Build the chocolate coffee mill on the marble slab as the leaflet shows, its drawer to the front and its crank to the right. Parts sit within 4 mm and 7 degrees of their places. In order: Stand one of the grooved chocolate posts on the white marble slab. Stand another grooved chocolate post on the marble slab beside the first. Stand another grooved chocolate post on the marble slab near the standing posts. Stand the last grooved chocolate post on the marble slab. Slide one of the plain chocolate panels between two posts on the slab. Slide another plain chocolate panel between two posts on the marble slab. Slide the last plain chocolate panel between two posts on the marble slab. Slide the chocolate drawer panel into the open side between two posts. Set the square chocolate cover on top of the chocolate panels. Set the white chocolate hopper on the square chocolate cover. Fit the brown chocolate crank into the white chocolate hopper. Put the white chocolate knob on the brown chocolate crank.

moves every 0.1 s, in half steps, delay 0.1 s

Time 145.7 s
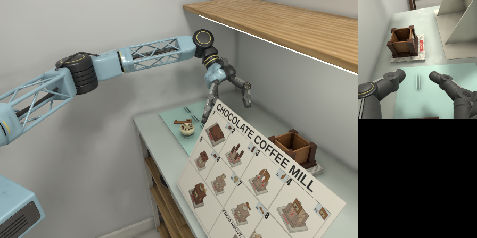C532 R540627464539564434408519464048t500463675i530625657m500535678r470623659e405586466

hold
R500502500502500499500
R501504502505502498500
R502508505512502497500
R506510508518502496500
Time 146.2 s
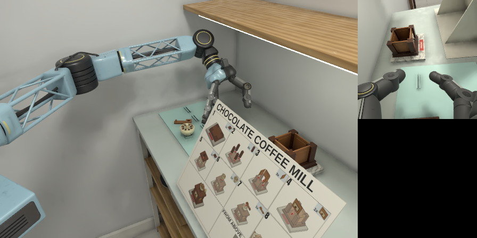C532 R540628464539565435408520465048t500463675i530625657m500535678r470623659e405586466

R507514510524504495500r500503497
R507518515530506493500e495466502
R506522519536508492500e490458502
R505520524542510490500e488452503
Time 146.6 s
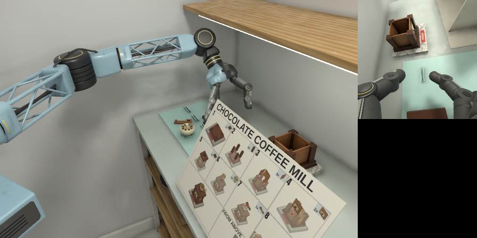C532 R541631467540573445408529472048t500463675i530625657m500535678r470623659e404582467

R504522529546514490500e489446501
R501522535549516491500e488442499
R499520540550518490500e486440498
R495518542553522491500e485438496
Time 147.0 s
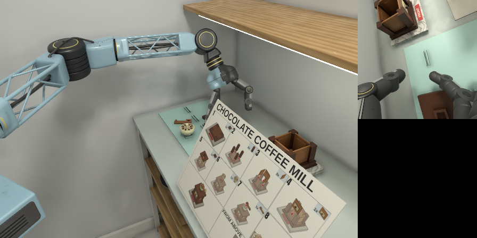C532 R542636474541585466409541493048t500463675i530625657m500535678r470622659e402572467

R491514544553526491500e484436494
R489510543554528493500e483434492
R484508542554530493500e482432490
R483506539552532494500e482432489
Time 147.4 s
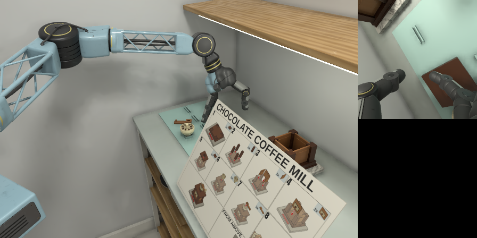C532 R540639485543590495415542531048t500463675i530625657m500535678r470622659e398556465

R479504536548534495500e483438488
R477502532546534499500e484440485
R475500527542532501500e484444485
R475500522538532500500e486446484
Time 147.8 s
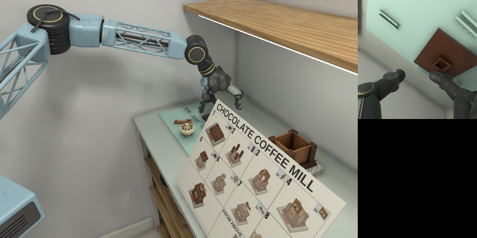C532 R537640492546588513426530560048t500463675i530625657m500535678r470622659e395547463

R475500518533530500500e486450484
R475500513529526502500e489456485
R478498510525522502500e490464487
R481498506519520502500e492470488
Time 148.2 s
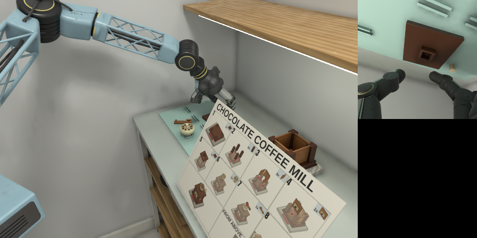C532 R532640496550583524442512580048t500463675i530625657m500535678r470622659e392537460

R485500505514516502500e494478492
R488500503510512502500e495484494
R492500502507506501500
R496500502503502501500
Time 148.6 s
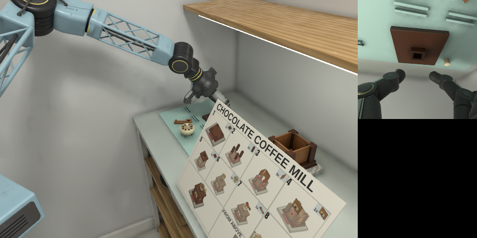C532 R528640497552581527452501588048t500463675i530625657m500535678r470622659e390532458

hold
hold
hold
R498520492501500497500
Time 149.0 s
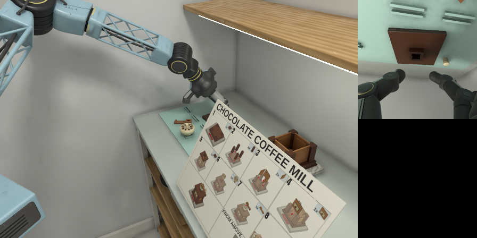C532 R528640498552581527453500588048t500463675i530625657m500535678r470622659e390531458

R495542489
R496548491501502497500
R498540495
R498534496
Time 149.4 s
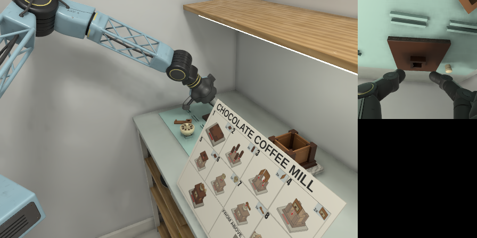C532 R528646496553580528454500589048t500463675i530625657m500535678r470622659e391533459

R501530497
R499518498
hold
Rt500500501
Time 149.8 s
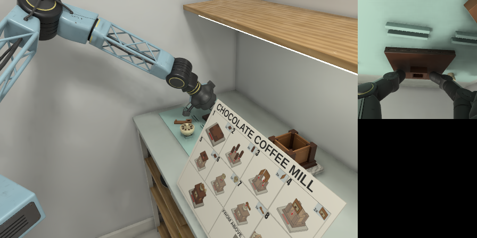C532 R527652496554580527454501589048t500463675i530625657m500535678r470622659e392535460

R500504500500500500500t500502500i500499501m500496499r500502498
Rt500506499i500494505m500490498r500499501
Rt500510498i500493506m500484496r500495504
Rt500514497i500492506m500481495r500492506
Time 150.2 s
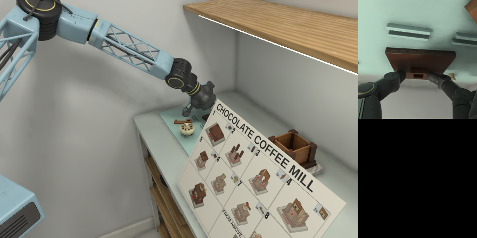C532 R527652495554579527454501589040t500466675i530621660m500529676r470621660e392536460

Rt500512497i500492506m500483495r500491507
Rt500512497i500492506m500484495r500492506
Ri500492505m500484495r500492505
Ri500492505r500495503
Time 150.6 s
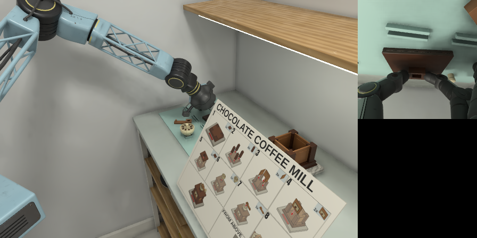C532 R527652495554580527454501589028t500472674i530610668m500524676r470609669e392536460

Ri500492505m500483495r500495503
R500498500i500492505r500494503
R500480500t500511498i500492504
R506458495503502501500t500512497m500483494r500495502
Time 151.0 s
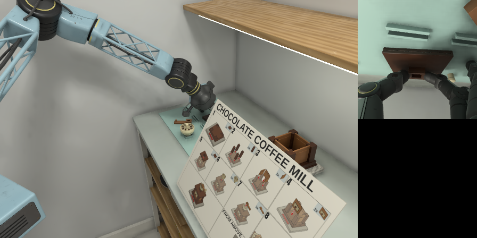C532 R527652495554580527454501589028t500472674i530602673m500523676r470603673e392536460

R524448476503508501500t500511497i500496502m500485495r500495502
R545452453500514500500t500506499i500496502m500491498r500494503
R564458438500520500500t500508498m500489497e523502496
R569460429500522500500t500509498m500486496
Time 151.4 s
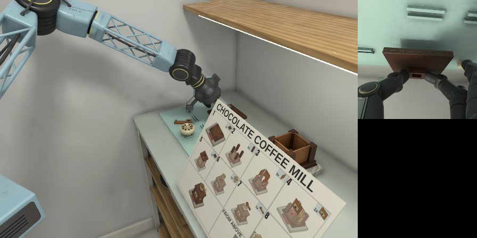C532 R534642489556580524460500592028t500472675i530596676m500524677r470596676e393531457

R570460422500520500500t500511497i500499500m500484495
R566456419500518500500t500512496m500482493
R561454417500514500500
R556452415500510500500t500514496m500480493
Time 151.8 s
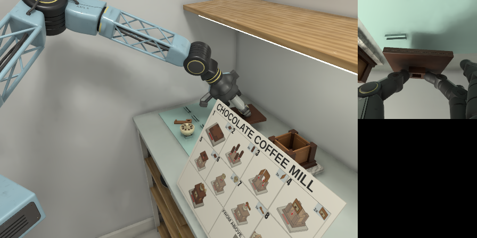C532 R548633472558580516474500596028t500472675i530594677m500523677r470595677e400531456

R551454411m500481493
R548460408
R544476409500496500500
R543488412500492500500
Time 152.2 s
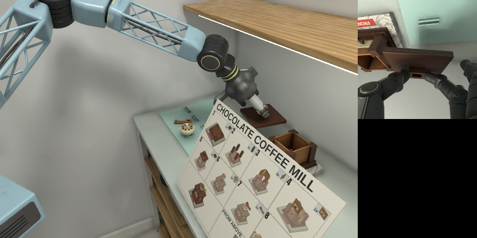C532 R559624454559580515476500597027t500472675i530594676m500523677r470595677e410525450

R542498419500490500500
R538502425500488500500
R536508431500488500500
R536508429502488499500
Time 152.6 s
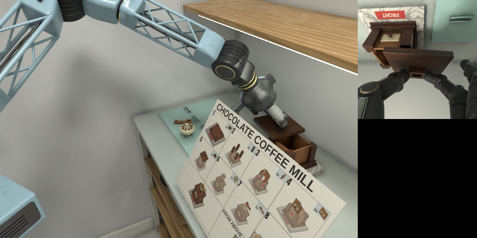C532 R568624437557580519469500595027t500472675i530594676m500523677r470595677e422520441

R531512438503488501500
R525510449503490501500e545504473
R514506472500494500500
hold
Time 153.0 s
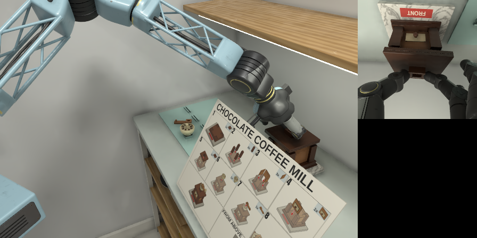C532 R574627425555580524462499592027t500472675i530594676m500523677r470595677e434519433

R498498501
hold
hold
R500500500499502498500
R499502498498502496500
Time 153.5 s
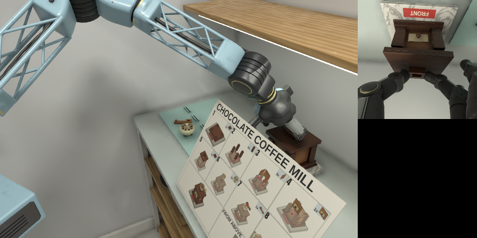C532 R574627425555580524461499592027t500472675i530594676m500523677r470595677e434520433

R497504499496502495500
R497504499496502495500
R498504501
R500506500498502496500
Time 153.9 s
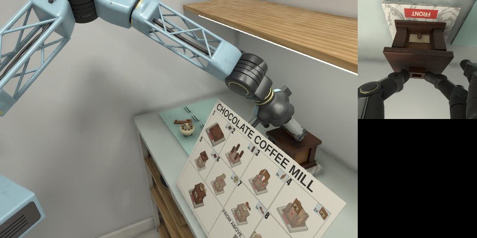C532 R574628425558579522462502593027t500472675i530594676m500523677r470595677e433520434

hold
hold
R499498498
hold
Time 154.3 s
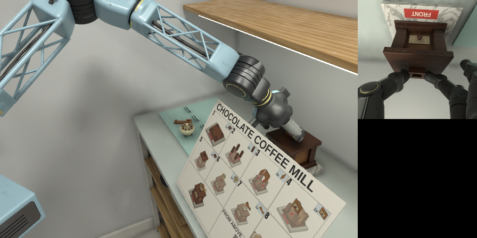C532 R574629425559578520463504593027t500472675i530594676m500523677r470595677e432521435

hold
R498500501
R498502501498498501500
R498504501
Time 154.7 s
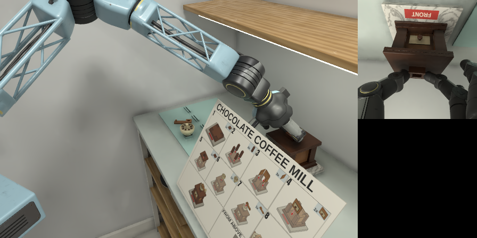C532 R574629424559578520463504593027t500472675i530594676m500523677r470595677e432521435

R500508500
R500510500
R500510500
hold
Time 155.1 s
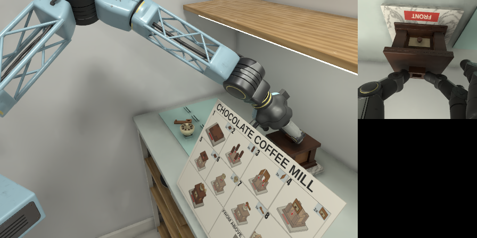C532 R574631425559578520462504593027t500472675i530594676m500523677r470595677e433522436

hold
hold
Rt500507498m500490497
Rt500501500m500499500
Rt500499500m500501500
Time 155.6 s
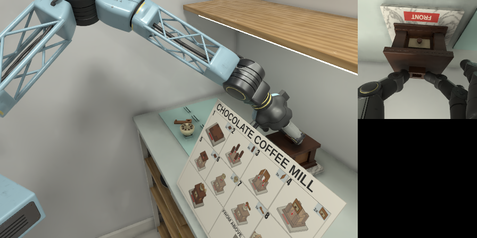C532 R574631425559578520462504593028t500472675i530594676m500524677r470595677e433522436

hold
R500502500t500499500
Rt500499500m500500499
Rt500495500i500502499m500505500r500502499
Rt500493500i500515492m500507501r500516491
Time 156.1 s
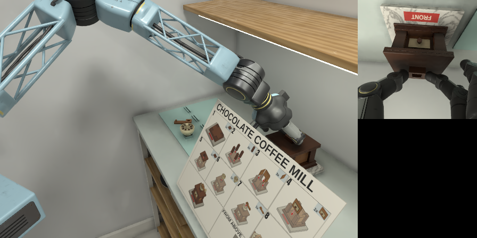C532 R574631425559578520462504593032t500470676i530594676m500526677r470595677e433522436

Rt500495500i500517491r500519489
Rt500498500i500516490m500506501r500519488
Ri500515490m500505501r500515489
Ri500512491r500511492
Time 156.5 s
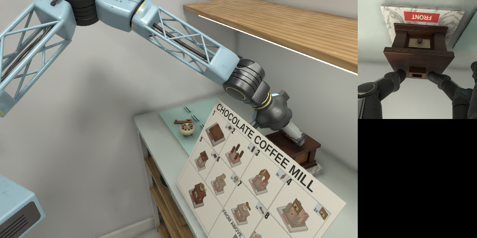C532 R574631425559578520463504593043t500465676i530612666m500532677r470615665e433522436

Ri500509493m500504501r500507494
hold
Ri500505496
R496490502501500497500i500502498r500501499
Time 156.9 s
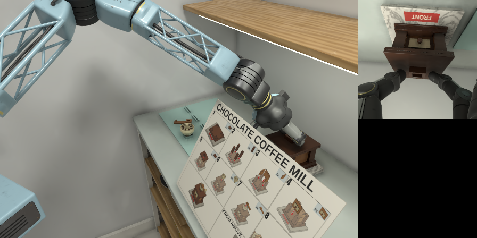C532 R574631424559578520463504593045t500465676i530623659m500533678r470624658e433522436

R495470504i500501499m500503501
R483460521501498497500t500496500m500504500
R464468545501496497500t500493500m500506500
R444482570500494500500t500490500m500508500
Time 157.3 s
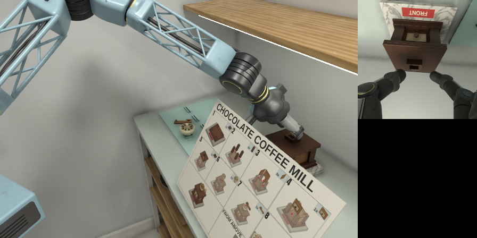C532 R571625427560577522462504592050t500463676i530625657m500537678r470624657e430519435

R434488581498494501500t500490500m500507500e432482524
R430490583498494501500e430484525
R426494580498494501500e431484523
R423494572500492500500e432478516
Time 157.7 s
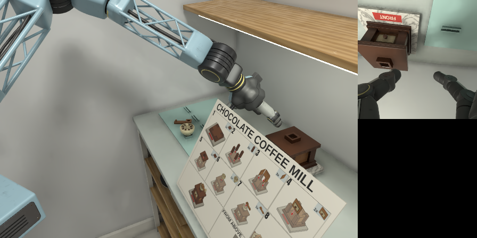C532 R557623444559577524457504590067t500453676i530625657m500544678r470624657e417514440

R414502561500492500500e430478510
R405510548500490500500e428476506
R399518529501490497500e428480506
R397524510503492497500e424488513
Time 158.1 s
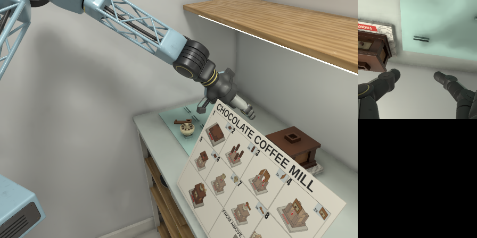C532 R536624457558577528451505587069t500452676i530625657m500545678r470624657e398509442

R395530502503494497500e421500519
R399530504504498498500e420506521
R407526512506504499500
R415524521505508502500
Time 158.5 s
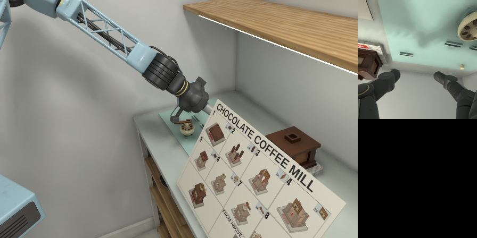C532 R517629457559575532450503586069t500452676i530625657m500545678r470624657e385509446

R423520529505510502500
R430518534505512502500
R434516539504514505500e443494495
R440514538504514505500e454490490
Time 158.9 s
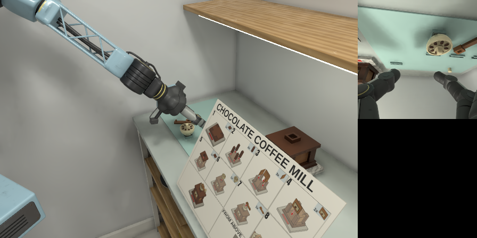C532 R501634464560574530457499590069t500452676i530625657m500545678r470624657e370509447

R450510536506514504500e465488490
R465508525503510503500e477490493
R483502512
hold
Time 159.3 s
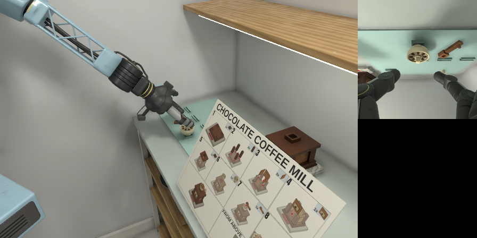C532 R491636470561575527464495593069t500452676i530625657m500545678r470624657e362508446

R500500500
hold
hold
R502516499500498500500
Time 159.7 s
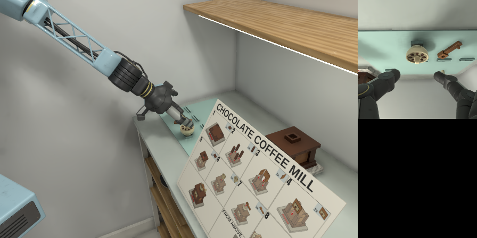C532 R491636470561575527464495593069t500452676i530625657m500545678r470624657e362507445

R503534501500496500500
R503544501500496500500
R503542501
R502538499
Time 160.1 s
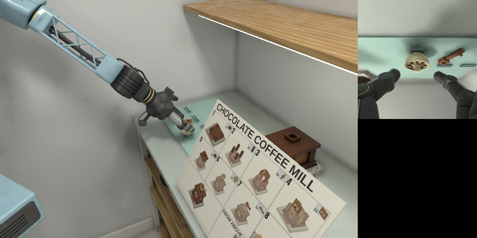C532 R491643470560575528462495593069t500452676i530625657m500545678r470624657e362514450

R502534499
R499520498
hold
hold
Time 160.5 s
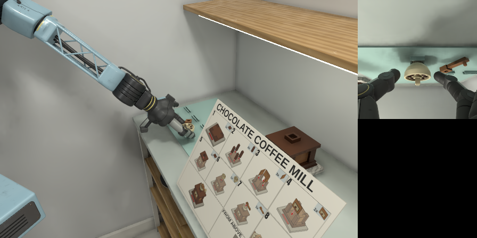C532 R492648470560575529462495592069t500452676i530625657m500545678r470624657e361521455

Rt500502500m500498500
Rt500505500m500495500
Rm500495500
Rt500505500m500495500
Rt500505500m500495500
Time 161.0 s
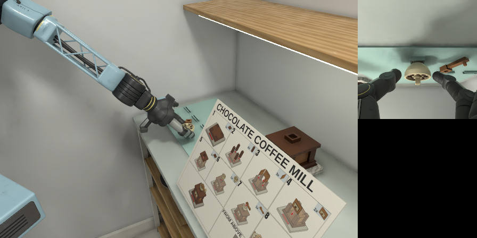C532 R492648470560575529462495592062t500456676i530625657m500541678r470624657e361521455

Rt500505500m500494500
Rt500505500m500494500
Rt500505500m500499500
Rt500502500m500496499
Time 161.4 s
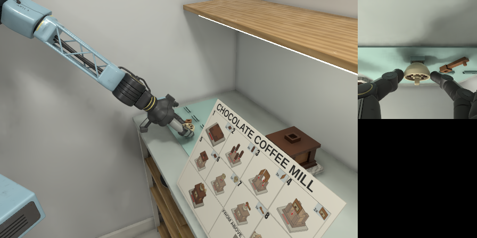C532 R492648470560575529462495592052t500460676i530625657m500536679r470624657e361521455

Rt500506499i500497503m500488497r500496504
Rt500510498i500493506m500481495r500493506
Rt500511497i500493506m500481495r500493506
Rt500513497i500492506m500481495r500492506
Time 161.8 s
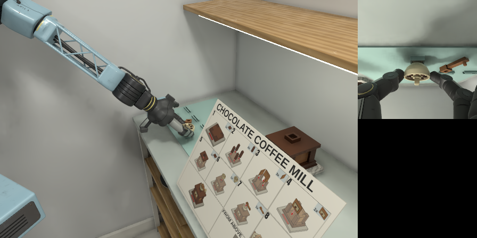C532 R492648470560575529462495592049t500462676i530620661m500534678r470620661e361521455

Ri500492506r500492506
Ri500492506r500492506
Ri500492505r500492505
Ri500492505r500492505
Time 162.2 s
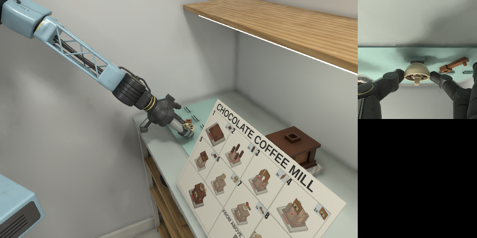C532 R492648470560575529462495592049t500462676i530612667m500534678r470612667e361521455

R500496500r500493504
R500478500i500494504r500493504
R504458498e501464478
R521452493500502500500e516458473
